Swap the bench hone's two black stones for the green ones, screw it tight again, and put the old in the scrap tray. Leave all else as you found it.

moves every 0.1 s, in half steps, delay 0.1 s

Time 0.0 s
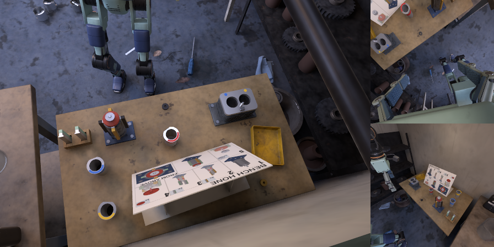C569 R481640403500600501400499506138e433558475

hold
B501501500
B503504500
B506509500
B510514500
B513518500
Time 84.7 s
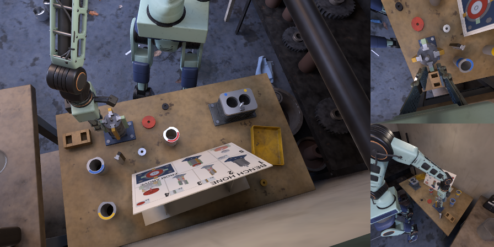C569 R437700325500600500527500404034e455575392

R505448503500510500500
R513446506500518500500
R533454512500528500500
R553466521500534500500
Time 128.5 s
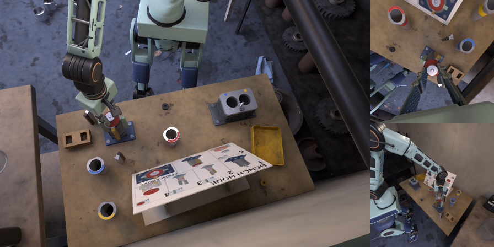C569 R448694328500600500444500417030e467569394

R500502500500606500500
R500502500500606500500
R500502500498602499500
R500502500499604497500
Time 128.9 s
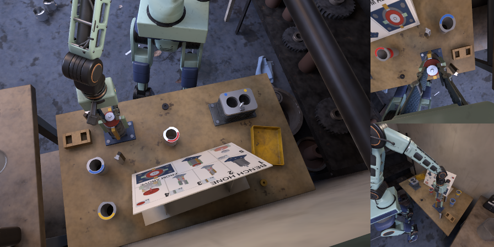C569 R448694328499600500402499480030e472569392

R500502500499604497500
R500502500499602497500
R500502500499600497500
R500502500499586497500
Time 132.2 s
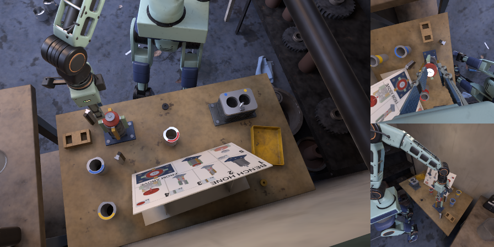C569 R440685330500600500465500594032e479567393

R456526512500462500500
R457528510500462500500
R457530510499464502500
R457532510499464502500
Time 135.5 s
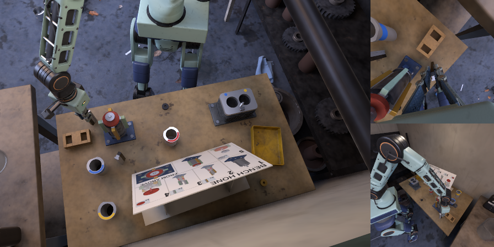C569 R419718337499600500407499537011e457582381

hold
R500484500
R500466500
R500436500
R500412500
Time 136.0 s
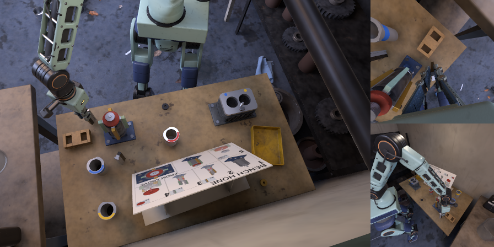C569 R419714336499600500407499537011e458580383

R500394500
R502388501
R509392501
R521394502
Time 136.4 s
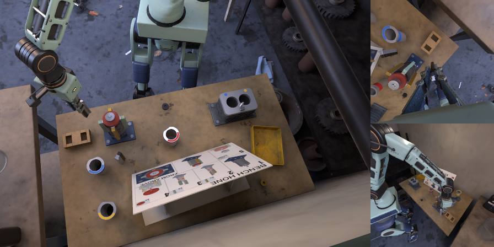C569 R419693336499600500407499537011e465571392

R545406504
R572426507
R593456509
R605482507
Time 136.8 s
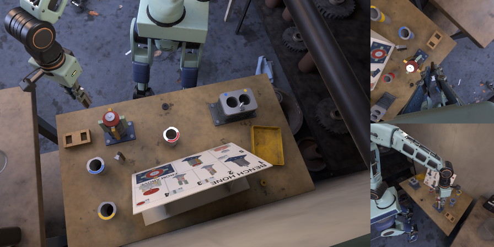C569 R428674337499600500407499537011e474564402

R608502507
R610508508
R609510510
R610510508
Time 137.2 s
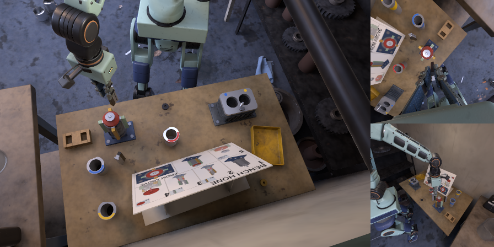C569 R452672339498600500407499537011e482560410

R610512508499500497500
R610512508
R610510508
R610510508
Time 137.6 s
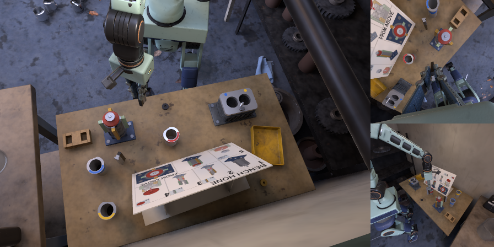C569 R475675341499600499407499537011e488559415

R609512505
R612512502
R609512495
R608510490
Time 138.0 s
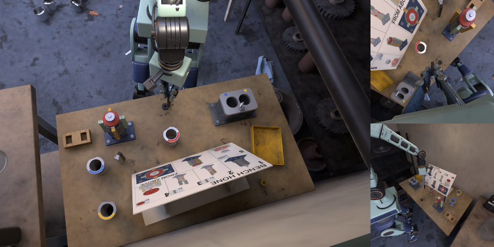C569 R499678342498600500407499537011e492559415

R610510482
R608512475
R605512469501500496500
R603510465
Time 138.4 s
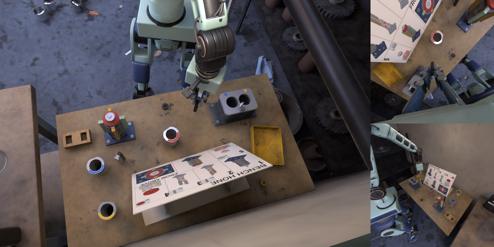C569 R522680338498600500407498537011e496561406

R602510462
R602510462
R602512462
R601510464
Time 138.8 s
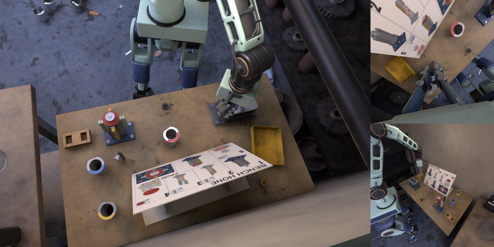C569 R544683330499600501407499537011e504568393

R602510462
R602510462
R600514461
R597518461
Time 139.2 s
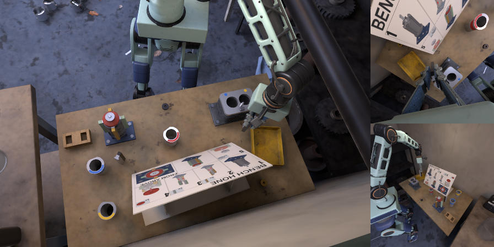C569 R567686321499600500407499537011e516577382

R597528461e557572454
R588542465
R568562473499502497500
R545574482
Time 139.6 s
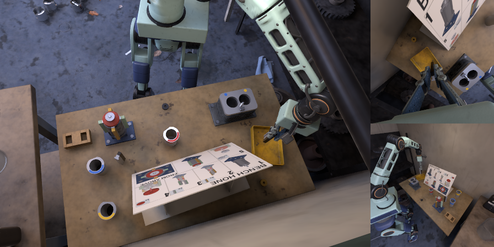C569 R587692313499600500407498537011e530593372

R523562491
R508540496
R500520500
R498510499
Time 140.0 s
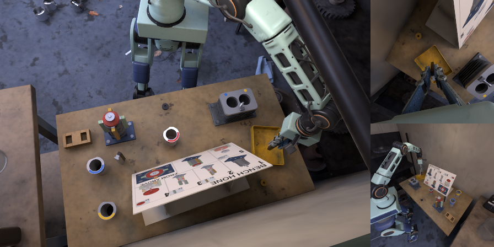C569 R594705311499600500407499538011e536603368

R498502499
hold
hold
R502514497
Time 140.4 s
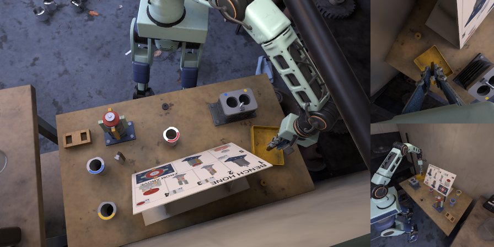C569 R594707311500600500407500538011e536604368

R504530493
R507540493
R506542494
R503532495
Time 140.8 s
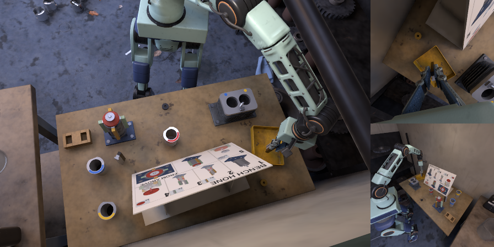C569 R595712310499600500407499538011e537608366

R501520498
hold
R499504502
hold
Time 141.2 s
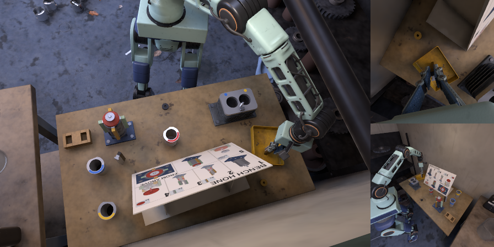C569 R595717309500600500407500538011e538611365

hold
R500504500500500500518
hold
R500502500
R500494500
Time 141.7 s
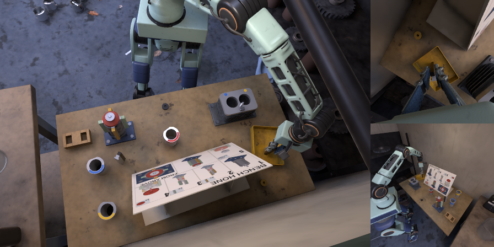C569 R595717309500600500407500537020e538611365

R500482500
R499472502500500500503
R499462502
R493456500
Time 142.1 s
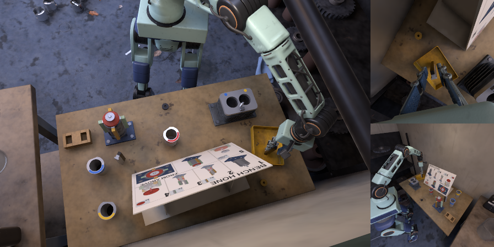C569 R595714309500600499407500537032e538609366

R469464503
R441478506
R416488507
R401492509
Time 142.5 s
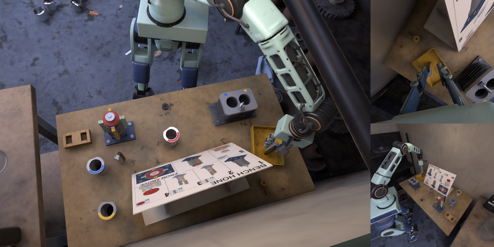C569 R589707310500600499407500537032e533601368

R392494510
R395496510
R394498509e437460509
R395500510
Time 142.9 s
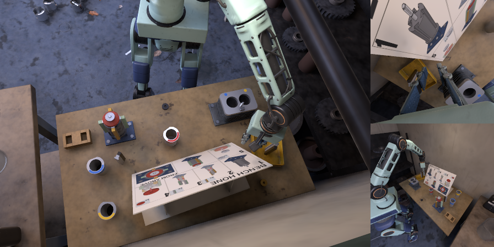C569 R566705312500600499407501538032e520589371

R391498509
R394498509
R396498505
R395498503501500503500
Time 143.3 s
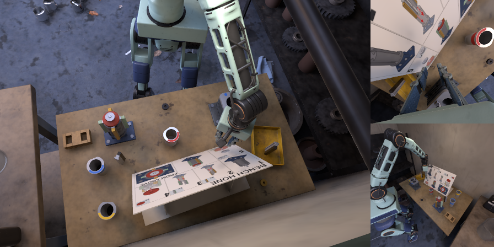C569 R543705314501600499407501538032e507581374

R393498499
R393498494
R390500489
R393500487
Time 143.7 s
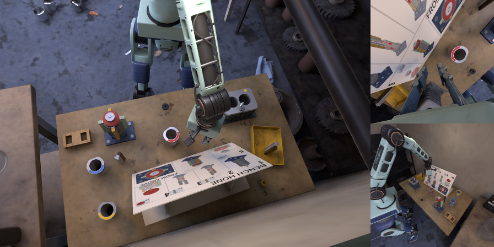C569 R520705314500600499407500538032e496577376

R393498484
R392498482
R397498482
R395498481
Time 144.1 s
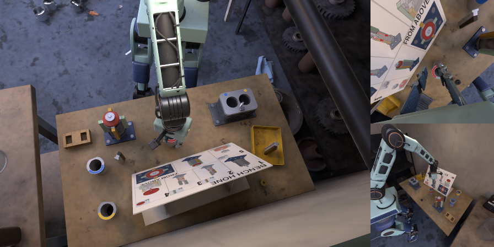C569 R497704311500600500407500538032e486577377

R395498481e448512495
R396500479
R393502480
R397504482
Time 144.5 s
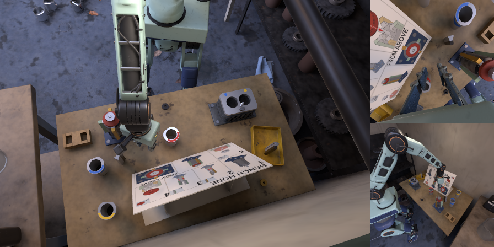C569 R475704307500600500407500538032e475579376

R412508485
R434514487
R464520493
R488522497
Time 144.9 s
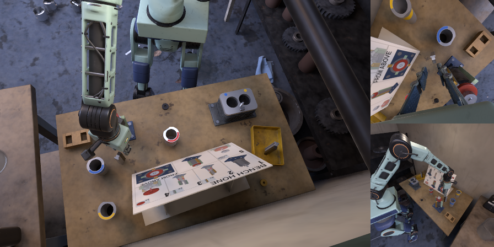C569 R456706304501600500407501538032e466584373

R500518500
R500510500
R500504500
hold
